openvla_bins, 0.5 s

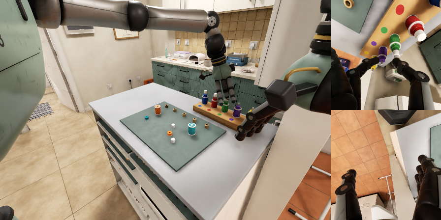R 192 68 222, 5 87 49, -44 -42 79, 126, tips 0 -75 145, 23 74 147, 0 74 147, -23 74 147. L 284 -70 678, 36 87 34, 32 -46 83, 26, tips 0 23 145, 23 -101 131, 0 -21 146, -23 -101 131. Base. Camera 422, -5 -87 -49

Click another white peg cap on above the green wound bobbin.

128 128 128 128 128 128 255 128 128 128 128 128 128 128 128 128 128 128 128 134 132 150 128 128 128 37 128 123 128 128 128 128 128 132 128 128 128 128 128 128 128
